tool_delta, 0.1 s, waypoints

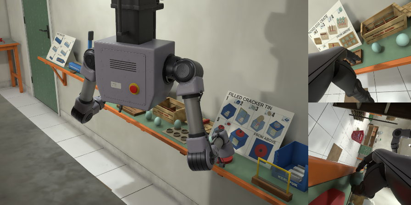R 238 932 1660, 0 45 89, -100 3 -1, 21, tips 15 21 124, 23 70 126, 5 44 75, -11 40 66, -27 38 60. L -174 843 2046, 0 100 0, -49 0 -87, 96, tips 15 12 123, 26 -105 124, 5 -106 125, -16 -106 122, -40 -102 103. Base. Camera 956, 0 37 93, 100 0 0

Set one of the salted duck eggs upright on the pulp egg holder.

R487499494501500500485t501513498i499488497m500500495r500500495l500500497 L500500500 B500500500
